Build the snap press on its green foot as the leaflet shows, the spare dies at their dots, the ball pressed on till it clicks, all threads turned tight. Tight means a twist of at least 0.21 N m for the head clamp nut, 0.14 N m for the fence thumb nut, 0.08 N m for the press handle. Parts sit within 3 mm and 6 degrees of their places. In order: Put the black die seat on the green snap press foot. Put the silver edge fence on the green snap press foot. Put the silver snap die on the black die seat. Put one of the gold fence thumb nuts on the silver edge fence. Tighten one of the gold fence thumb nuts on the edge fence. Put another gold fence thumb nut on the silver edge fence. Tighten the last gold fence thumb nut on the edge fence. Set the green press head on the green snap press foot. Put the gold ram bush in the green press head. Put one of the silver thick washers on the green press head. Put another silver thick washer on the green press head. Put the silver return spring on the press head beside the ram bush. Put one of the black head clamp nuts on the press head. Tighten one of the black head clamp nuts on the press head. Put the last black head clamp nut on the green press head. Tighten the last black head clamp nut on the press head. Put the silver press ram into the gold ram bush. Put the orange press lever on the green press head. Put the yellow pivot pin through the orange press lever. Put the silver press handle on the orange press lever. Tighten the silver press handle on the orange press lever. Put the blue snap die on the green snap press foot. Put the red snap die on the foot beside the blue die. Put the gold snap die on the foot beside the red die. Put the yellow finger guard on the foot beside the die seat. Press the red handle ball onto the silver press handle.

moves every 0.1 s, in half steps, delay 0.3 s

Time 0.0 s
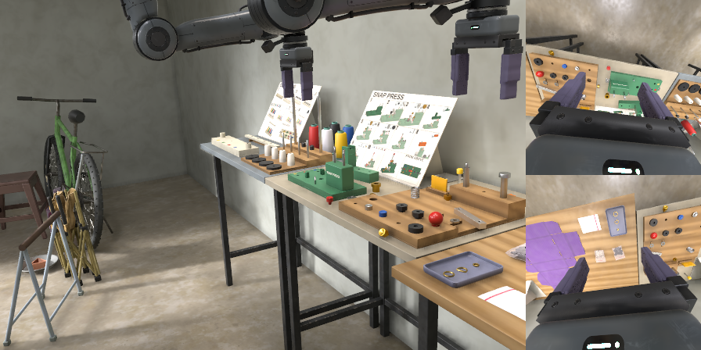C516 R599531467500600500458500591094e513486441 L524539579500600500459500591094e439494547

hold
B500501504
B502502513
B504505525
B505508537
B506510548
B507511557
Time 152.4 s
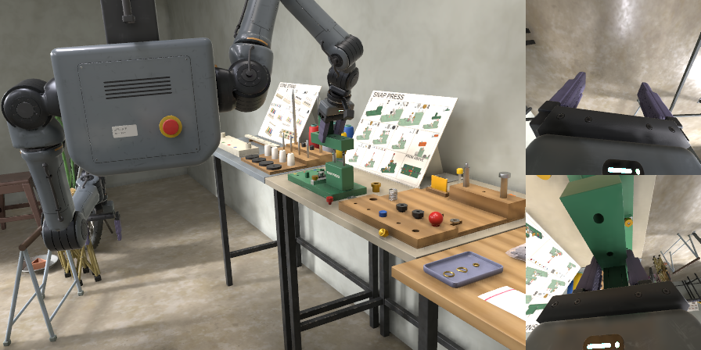C516 R549577623482591538409500458044e512457594 L357653629500600500402500481094e368608540

hold
R503496499502500501500
R503498497
R505498498
R504498502
R503498503
R502498505
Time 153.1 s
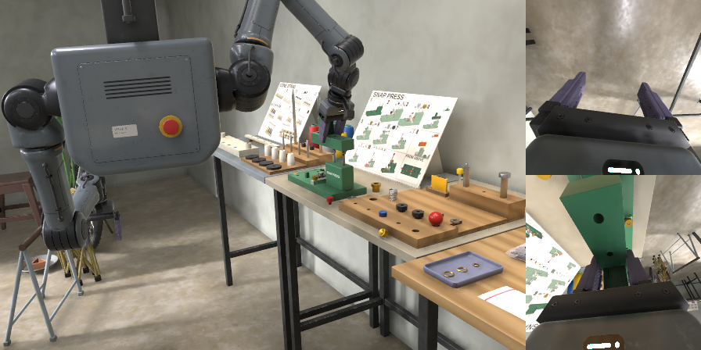C516 R549577622482591539409500458044e512457594 L357653629500600500402500481094e368608540

R499498506
R498498505
R494498504
R494498499
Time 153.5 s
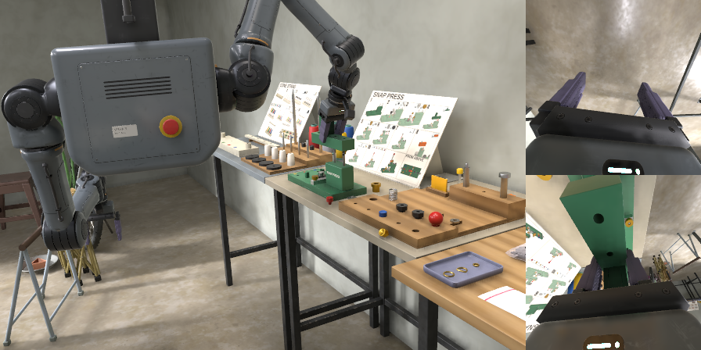C516 R550577623482591538409500459044e512458594 L357653629500600500402500481094e368608540

R495498496
R500498496
R504494495
hold
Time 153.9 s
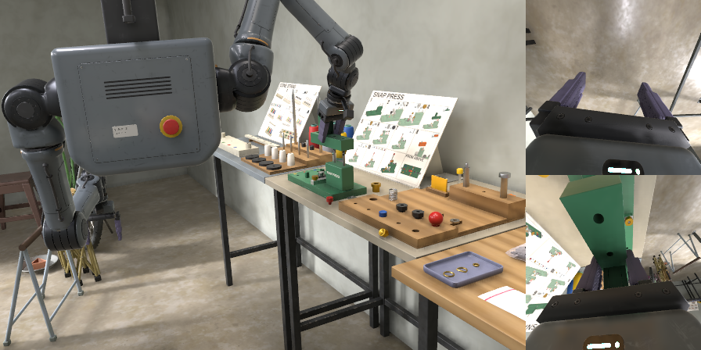C516 R548578623482590539409500458044e512458594 L357653629500600500402500481094e368608540

R505496498
R504496500
R504496500
R504498500
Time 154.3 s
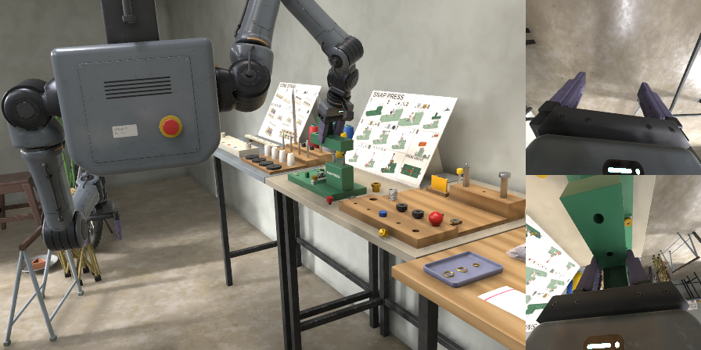C516 R548578623482590539409500458044e513458594 L357653629500600500402500481094e368608540

R503498499
R503498499
R503502499
R503506499
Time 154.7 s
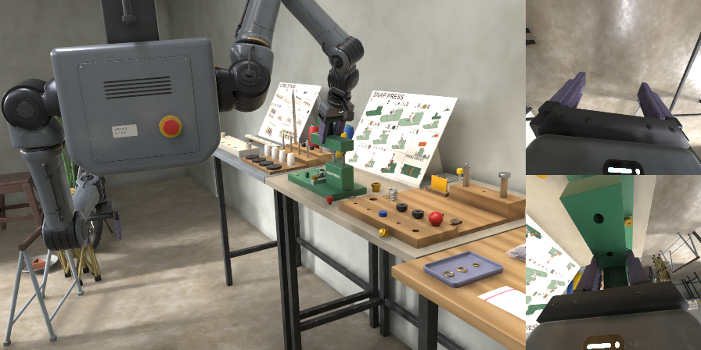C516 R549578623482590539409500458044e513458595 L357653629500600500402500481094e368608540

R503506499
R503506499
R503504499
R503502499
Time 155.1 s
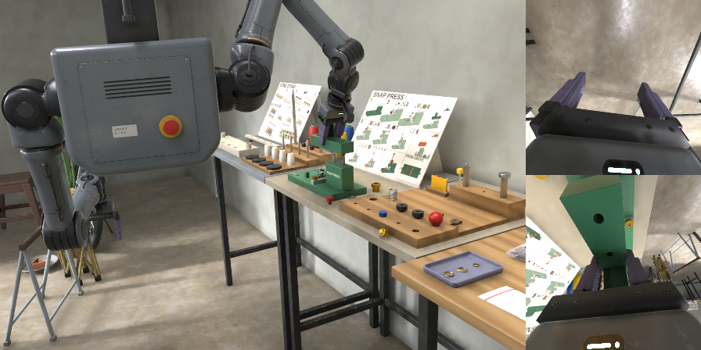C516 R549580623482590539409500458044e514459596 L357653629500600500402500481094e368608540

R503500499
R503500499
hold
R503500499
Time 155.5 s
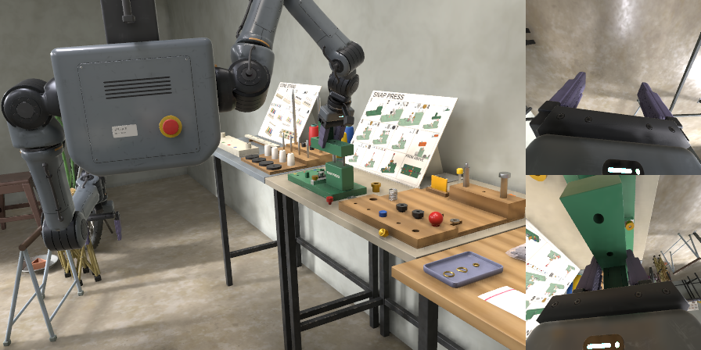C516 R549582623482590539409500459044e515460596 L357653629500600500402500481094e368608540

hold
R503502499
R503504499
R503506499
R503496499
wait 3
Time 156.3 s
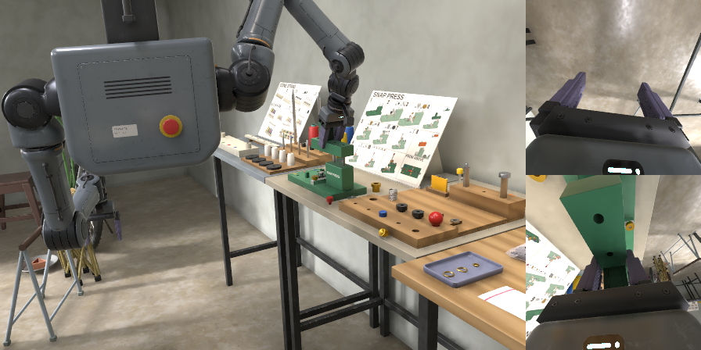C516 R549582623482590539409500459044e515460597 L357653629500600500402500481094e368608540

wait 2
R501496498
R499496497500498500500
R495498496498498499500
hold
R500498496
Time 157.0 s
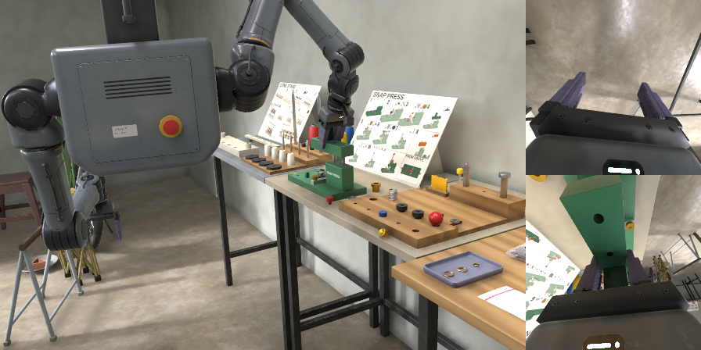C516 R549582623482590539409500458044e515460597 L357653629500600500402500481094e368608540

R502498495
R504498495
R508498497
R507498499
R506498501
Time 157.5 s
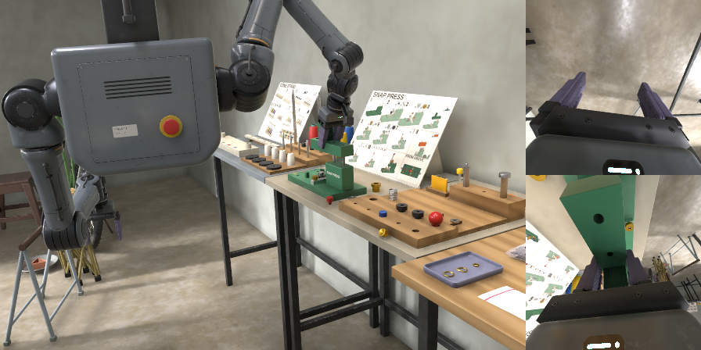C516 R548582623482591538409500458044e514460597 L357653630500600500402500481094e368608540

R505498502
R501498503
R499498502
R497498501
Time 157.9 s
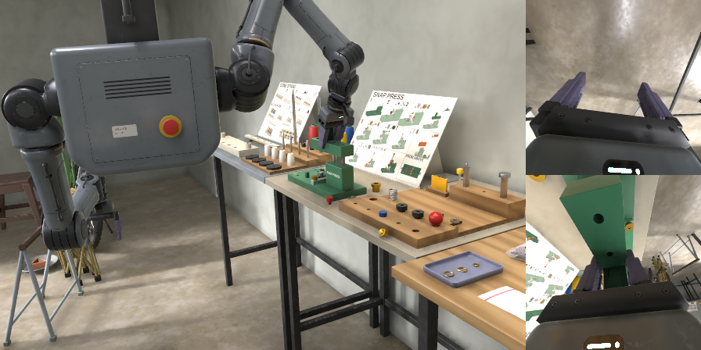C516 R549582623482591538409499458044e514460597 L357653629500600500402500481094e368608540

R496498498
R499498497
R503498499
R503500499
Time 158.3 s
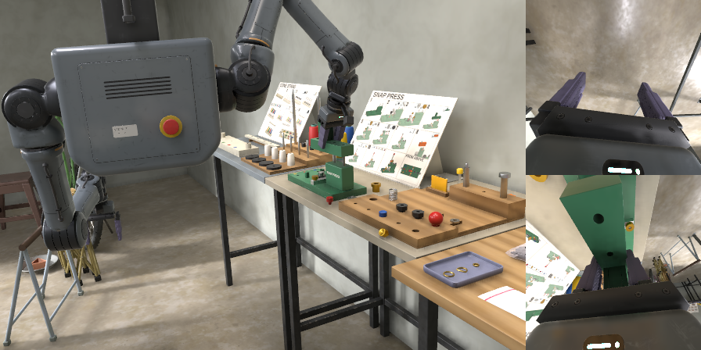C516 R549582623483591538409500458044e514460597 L357653629500600500402500481094e368608540

R503502499
R503504499
R503506499
R501496498500500500500
hold
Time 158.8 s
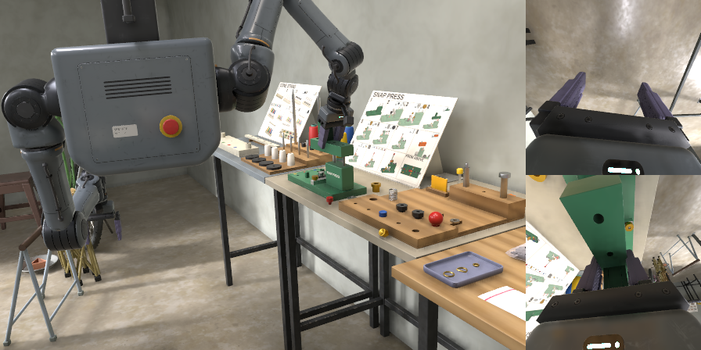C516 R548582623482591538409500458044e514460597 L357653630500600500402500481094e368608540

R503496499
hold
hold
hold
hold
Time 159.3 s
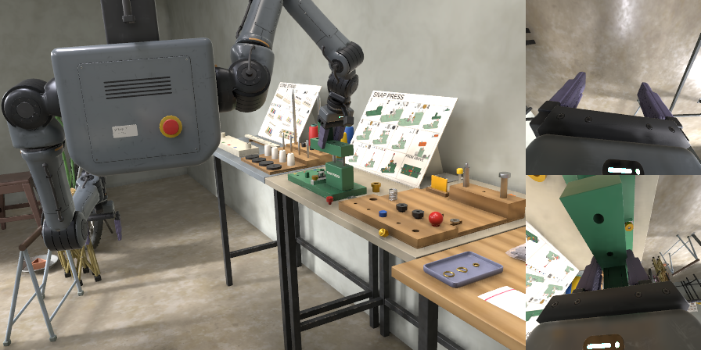C516 R548582623482591538409499458044e514460597 L357653629500600500402500481094e368608540

R500496500503500499500
R496498500
R495498498
R495498496500502500500
R498498495
R499498493
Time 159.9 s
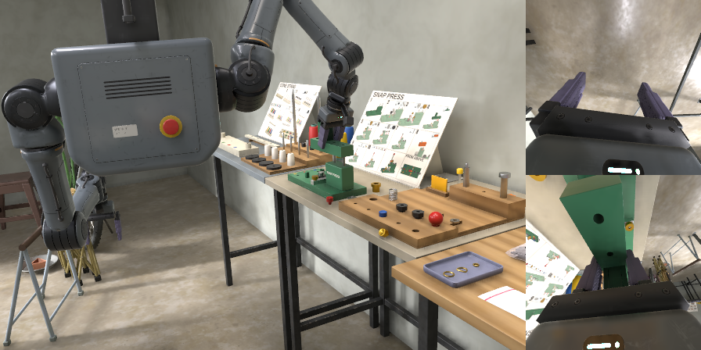C516 R548582623483591539409501458044e514460597 L357653629500600500402500481094e368608540

R502500495
R506500496
R507500499
R505500502
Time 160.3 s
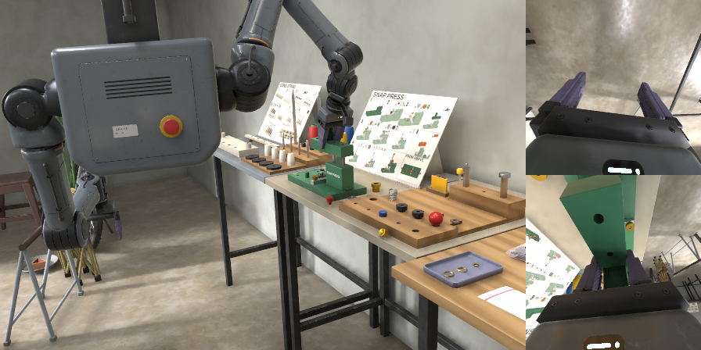C516 R548582623483590539409501458044e514460597 L357653630500600500402500481094e368608540

R503500503
R500500504
R496500505
R493500501
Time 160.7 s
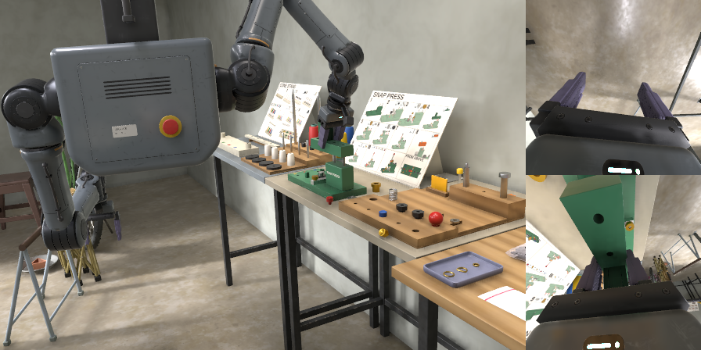C516 R549582623483591538409500459044e514460597 L357653629500600500402500481094e368608540

R494498499
R501496498
R502496496
R501498498
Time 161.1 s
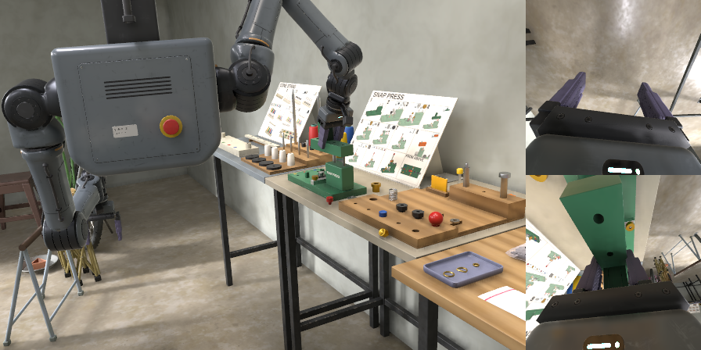C516 R548582623484591539409501458044e513460597 L357653629500600500402500481094e368608540

hold
R500500500
R501502498
R501504498
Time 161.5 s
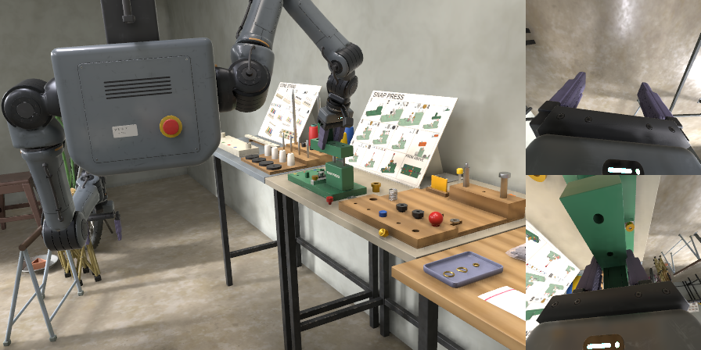C516 R548583623483591539409501458044e514461597 L357653629500600500402500481094e368608540

R501506498
R501508498
R500506500
R500506500
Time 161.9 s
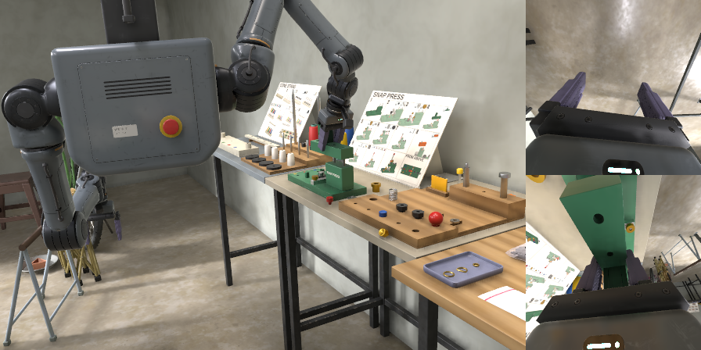C516 R548584623483591539409501458044e516462598 L357653629500600500402500481094e368608540

R501506498
R501506498
R500506500
R500508500
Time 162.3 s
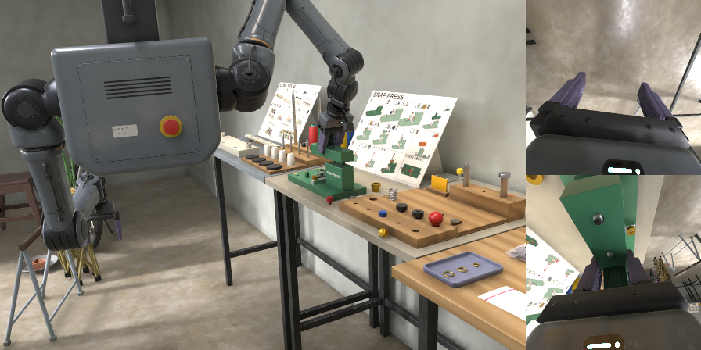C516 R548587623483591539409501458044e517463599 L357653629500600500402500481094e368608540

R501506498
R501502498
R501502498
R500502500
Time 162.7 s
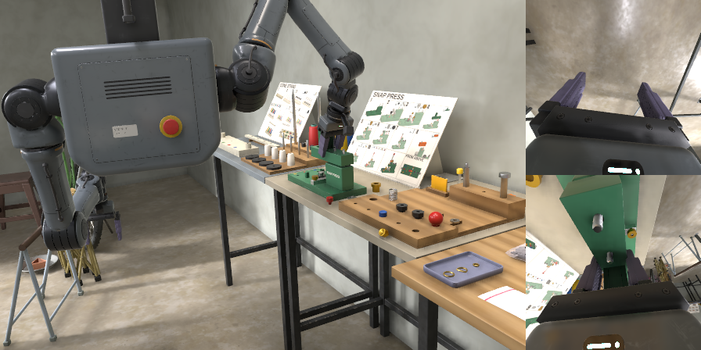C516 R548589623483591539409501458044e518465600 L357653629500600500402500481094e368608540

R500504500
hold
R500496500500500500500
hold
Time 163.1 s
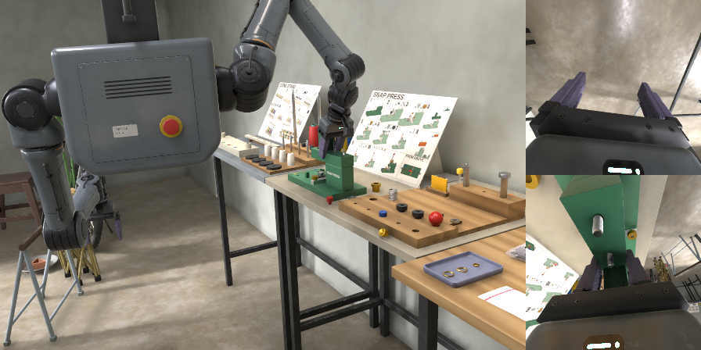C516 R548590623483591539409500458044e519465601 L357653629500600500402500481094e368608540

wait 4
R500496500500500500511
R500500500
hold
hold
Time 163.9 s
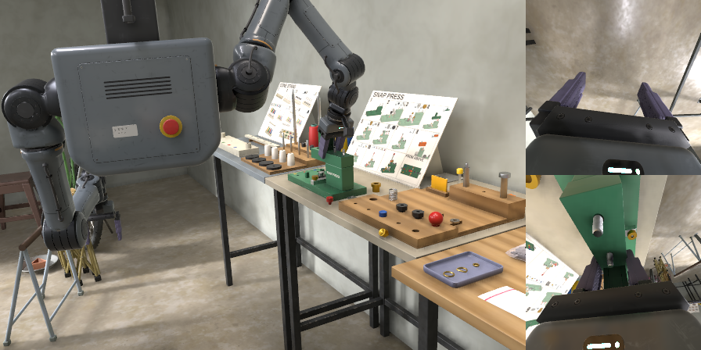C516 R548590623483591539409500458044e519465601 L357653629500600500402500481094e368608540

hold
hold
hold
R502490496
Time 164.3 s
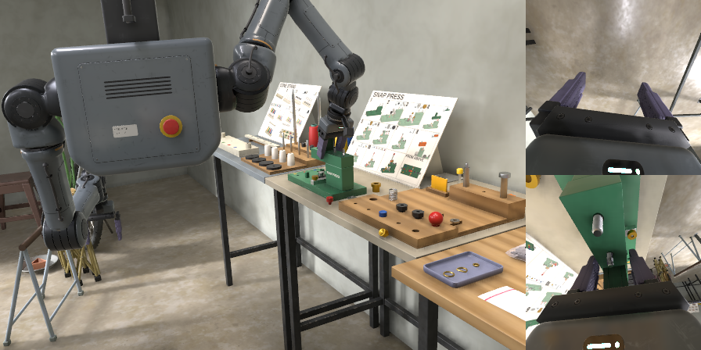C516 R548590623483591539409500458055e519465601 L357653629500600500402500481094e368608540

R505476489
R507464484
R508458482500500500491
R512460483501494498500
R515468487500486496500
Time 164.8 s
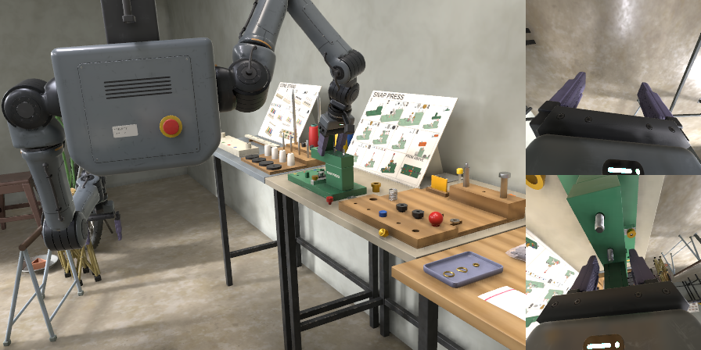C516 R549585621483591539409500458055e517462598 L357653629500600500402500481094e368608540

R519476491497476492500
R524482495497470488500
R532488497498458486500
R542496499497446481500
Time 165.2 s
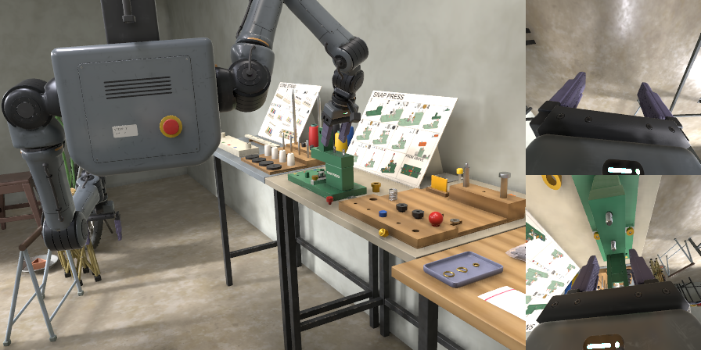C516 R553578618482591536414503449046e514459595 L357653629500600500402500481094e368608540

R550508500496440479500
R551518499495436478500
R547530492495432478500
R544542489495432478500
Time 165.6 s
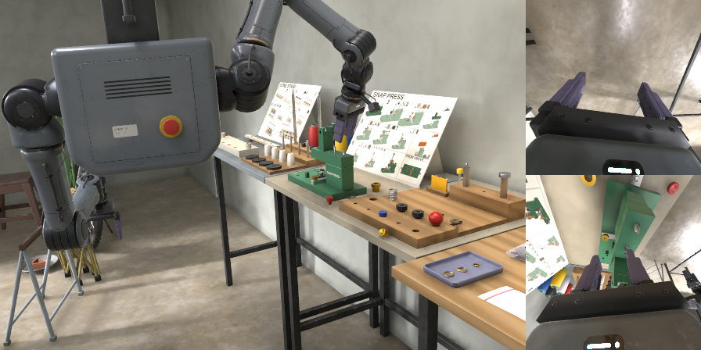C516 R562577617483595527441512420046e516463600 L357653629500600500402500481094e368608540

R541552486494432480500
R538558484493432482500e515556540
R534564482493432482500
R533570480492432483500
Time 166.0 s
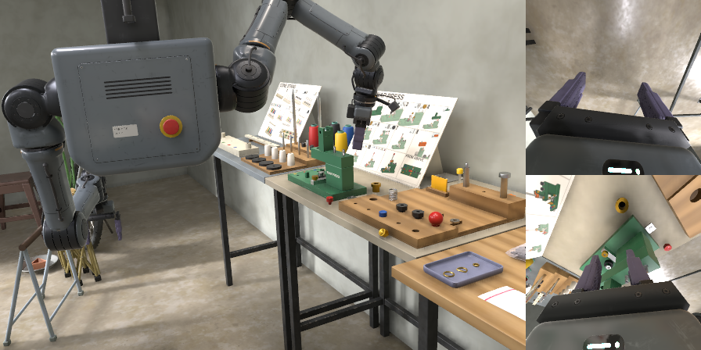C516 R572586615487598514492513401046e519474609 L357653629500600500402500481094e368608540

R529564480493438486500
R523554484495448487500
R518542488496460489500
R512528492496472494500
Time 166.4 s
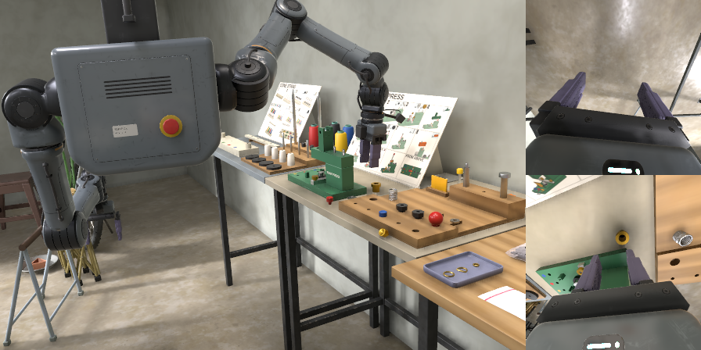C516 R579600611495600504543506410046e521489618 L357653629500600500402500481094e368608540

R509516495497484497500
R503508497499494497500
R500504500501498498500
hold
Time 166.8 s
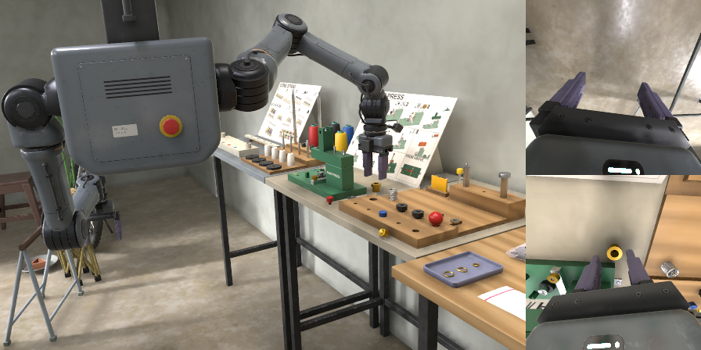C516 R582607609500600500563500422046e521496621 L357653629500600500402500481094e368608540

R500500500
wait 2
R500502500
R500512500
R500522500499498502500
R501524498
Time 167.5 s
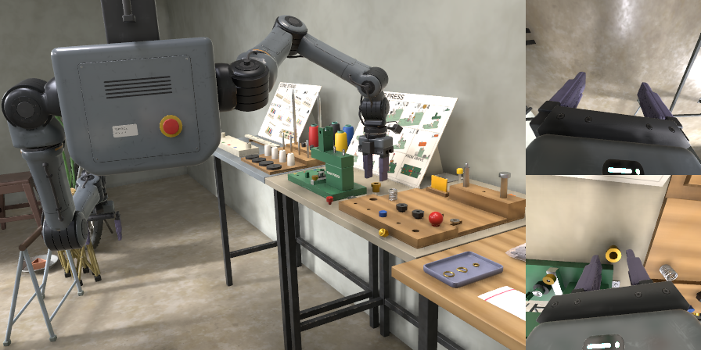C516 R582608609500600500564500423046e521497621 L357653629500600500402500481094e368608540

R501520498
R500510500
hold
hold
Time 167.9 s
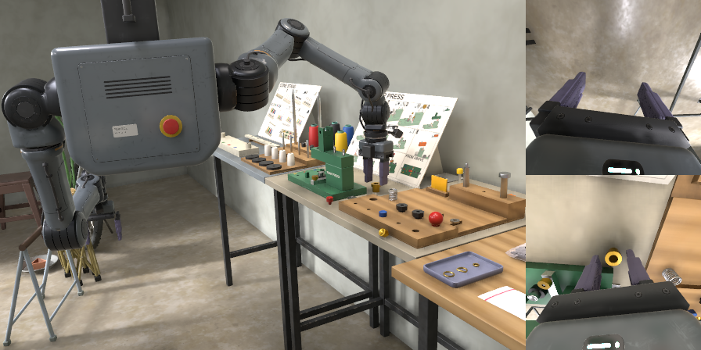C516 R582612609499600500564500424046e523500622 L357653629500600500402500481094e368608540

R500500500500500500460
R500500500500500500460
R500500500500500500460
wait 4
R500500500500500500470
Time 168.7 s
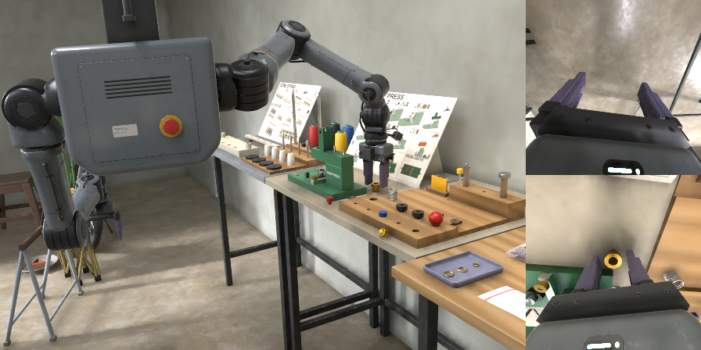C516 R582613609500600500564500424046e523500622 L357653629500600500402500481094e368608540

hold
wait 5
R498486504500498500500
R496472509500494500500
R489456526500484500500
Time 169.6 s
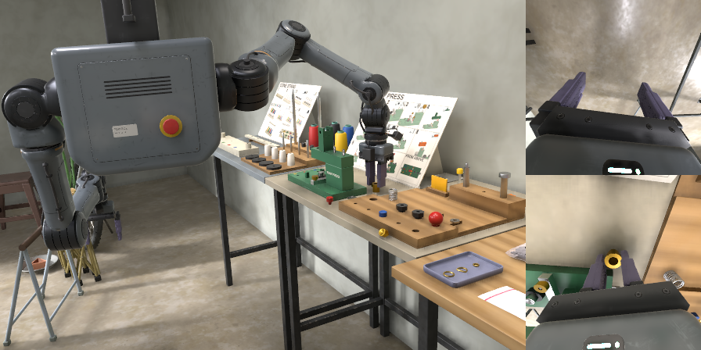C516 R582613609500600500564500424029e523500622 L357653629500600500402500481094e368608540

R478442545502472501500
R467430564502458501500
R457424577502446501500
R450424583502440501500e431462498
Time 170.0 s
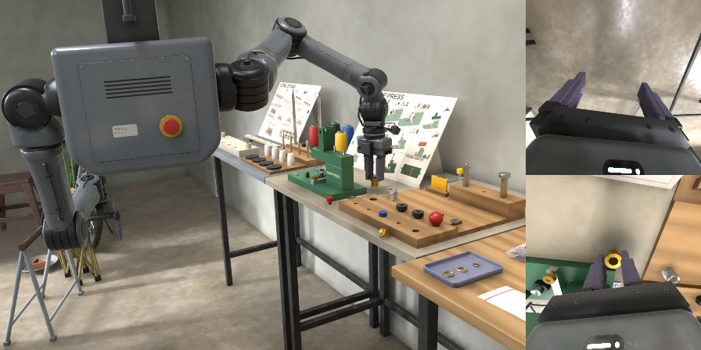C516 R580606613500600500571500430029e517495622 L357653629500600500402500481094e368608540

R442426581501436498500e430466495
R431432572501432498500
R421442559501430498500
R424458532500438500500
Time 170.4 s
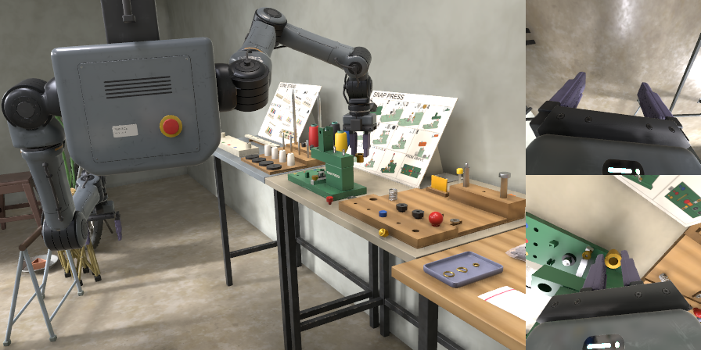C516 R570589630500600502594501465029e501487622 L357653629500600500402500481094e368608540

R432474505498448499500
R444488488498456499500
R452498479497464501500
R464510477497474501500
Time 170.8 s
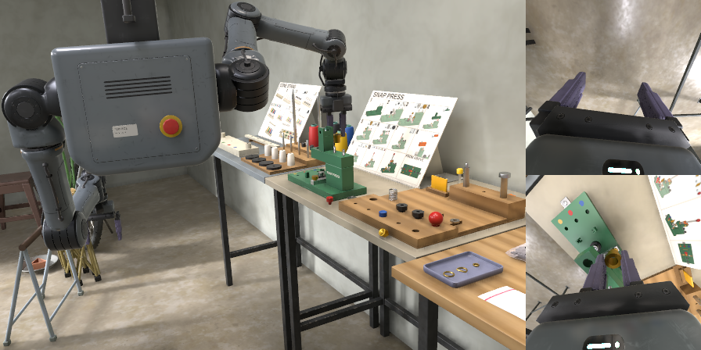C516 R554577640500600502599499515029e483485621 L357653630500600500402500481094e368608540

R478520481497482501500
R489516491
R497508497
hold
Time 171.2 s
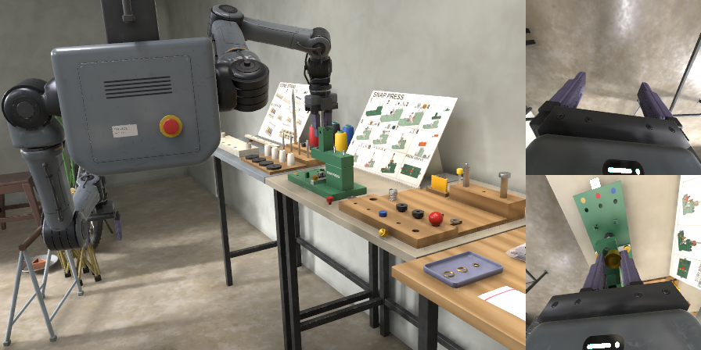C516 R544578636500600500592500539029e474487621 L357653629500600500402500481094e368608540

R502502501
hold
hold
hold
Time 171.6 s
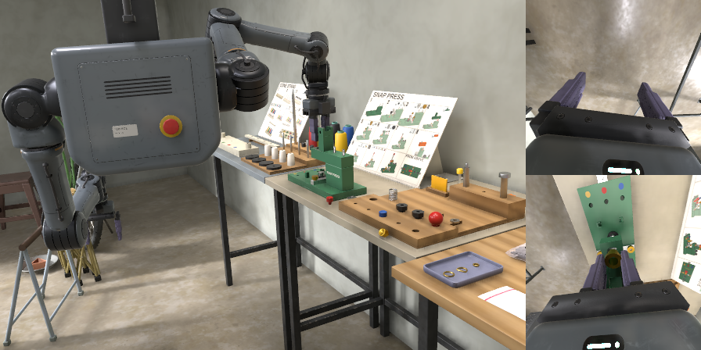C516 R543580635500600500591500541029e474488621 L357653629500600500402500481094e368608540

R500502500
R497506501
R497510501
R497510501500498500500
R499510502
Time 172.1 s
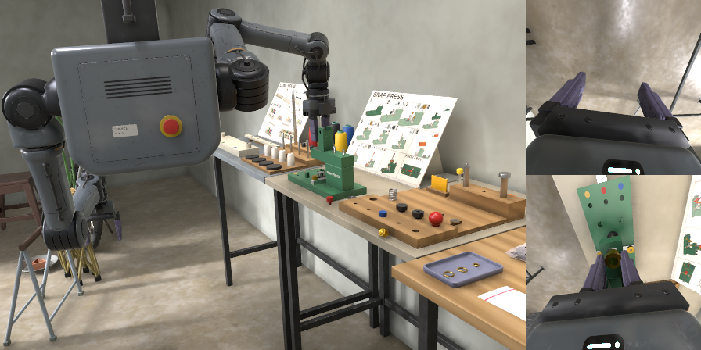C516 R543581635500600500591500541029e474488621 L357653629500600500402500481094e368608540

R500510500
R500510500
R500512500
R500512500
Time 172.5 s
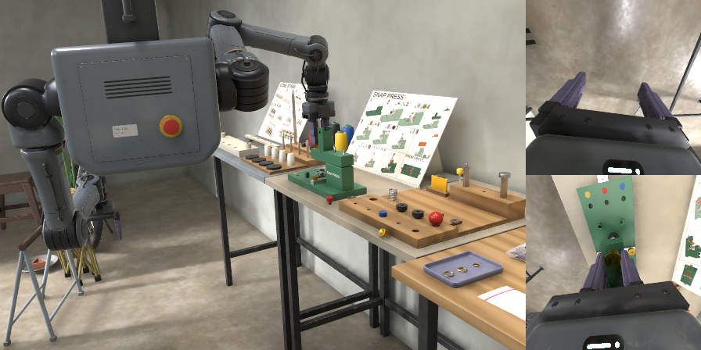C516 R543583635500600500591500542029e474490622 L357653629500600500402500481094e368608540

R500510500
R500508500
hold
hold
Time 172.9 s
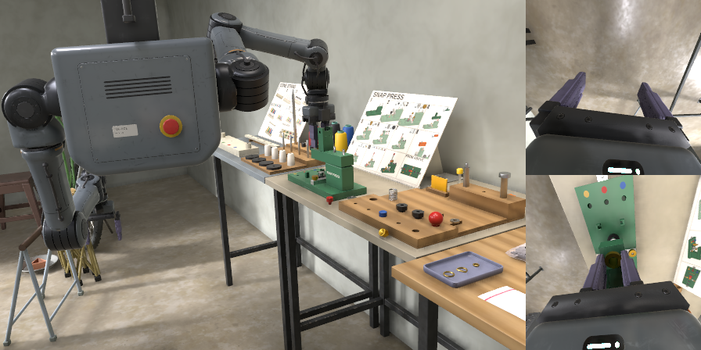C516 R543585635500600500591500542029e474491622 L357653629500600500402500481094e368608540

R500500500
Re502492496
hold
hold
hold
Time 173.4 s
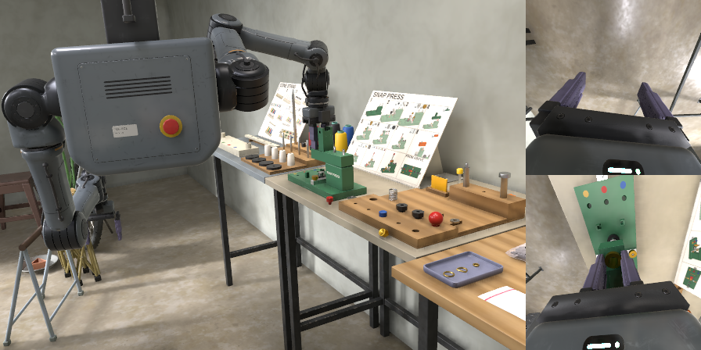C516 R543586635500600500591500542029e475491623 L357653629500600500402500481094e368608540

R500500500500500500511
hold
hold
hold
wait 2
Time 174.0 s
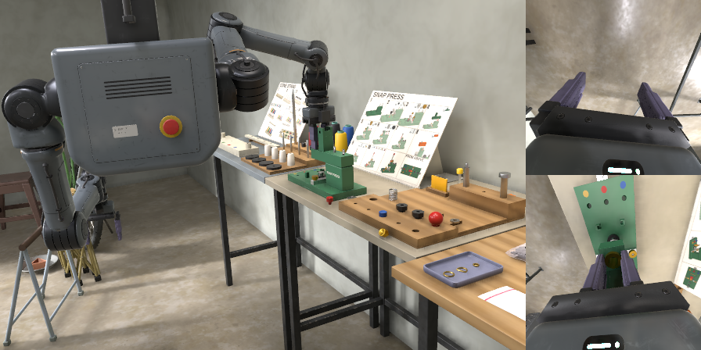C516 R543586635500600500591500542029e475491622 L357653629500600500402500481094e368608540

R500498500
R500486500
R501470503502502501500
R504450511504508502500e508460482
R510432517505516504500e523434469
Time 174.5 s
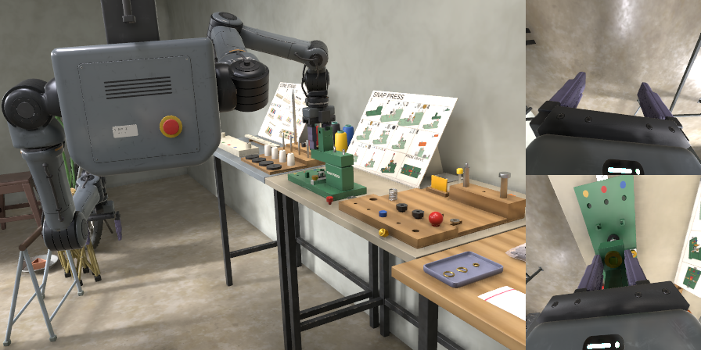C516 R543586635500600500591500542040e475490622 L357653629500600500402500481094e368608540

R522422510507524505500e536428463
R534424493508530508500
R547444464506532507500
R558470434502534505500
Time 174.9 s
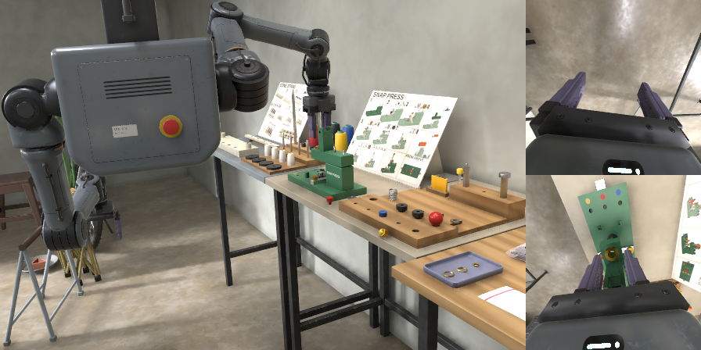C516 R544573638498600503594501534040e479477616 L357653629500600500402500481094e368608540

R565496413500536504500
R566514405498536504500
R564530401498534504500e571500497
R559540401497532503500e577506495
